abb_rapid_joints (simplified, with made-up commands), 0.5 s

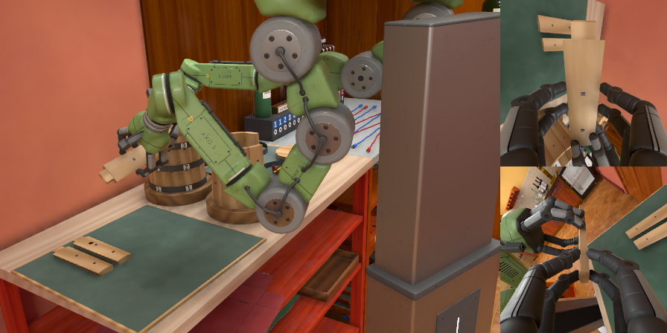R joints -31 52 33 6 100 -120 90, 473 284 304, -53 68 -51, 73 6 -68, 5, tips 19 -10 145, 18 12 146, -18 12 146, -18 -11 146. L joints 40 -24 42 125 69 -125 -143, 440 366 291, 73 7 -68, 64 30 71, 45, tips 19 30 146, 18 -32 146, -18 -31 146, -18 30 146. Torso joints 821. Base. Camera -606 755 643, 78 -53 -34, -57 -82 -5
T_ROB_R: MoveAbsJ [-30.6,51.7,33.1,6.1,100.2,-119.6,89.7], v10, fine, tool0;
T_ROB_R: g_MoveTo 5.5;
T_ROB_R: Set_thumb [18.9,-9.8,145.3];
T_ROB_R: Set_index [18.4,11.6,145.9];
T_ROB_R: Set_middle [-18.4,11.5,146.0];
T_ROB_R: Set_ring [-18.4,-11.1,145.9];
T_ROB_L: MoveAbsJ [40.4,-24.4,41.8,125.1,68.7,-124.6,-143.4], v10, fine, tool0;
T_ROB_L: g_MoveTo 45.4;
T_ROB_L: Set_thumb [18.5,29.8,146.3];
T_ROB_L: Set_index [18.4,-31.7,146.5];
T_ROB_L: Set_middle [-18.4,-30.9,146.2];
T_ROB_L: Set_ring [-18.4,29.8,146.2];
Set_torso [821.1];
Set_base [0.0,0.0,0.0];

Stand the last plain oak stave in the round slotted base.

T_ROB_R: MoveAbsJ [-26.6,23.4,59.3,19.1,92.2,-126.8,78.7], v300, fine, tool0;
T_ROB_R: g_MoveTo 0.0;
T_ROB_R: Set_thumb [18.6,12.8,132.3];
T_ROB_R: Set_index [18.4,-22.0,125.3];
T_ROB_R: Set_middle [-18.4,-22.4,125.2];
T_ROB_R: Set_ring [-18.4,22.7,125.0];
T_ROB_L: MoveAbsJ [40.7,-23.9,47.7,116.9,70.2,-130.3,-130.4], v80, fine, tool0;
T_ROB_L: g_MoveTo 51.8;
T_ROB_L: Set_thumb [18.5,33.4,146.3];
T_ROB_L: Set_index [18.4,-34.2,146.5];
T_ROB_L: Set_middle [-18.4,-33.5,146.2];
T_ROB_L: Set_ring [-18.4,33.6,146.2];
Set_base [0.1,0.0,0.0];
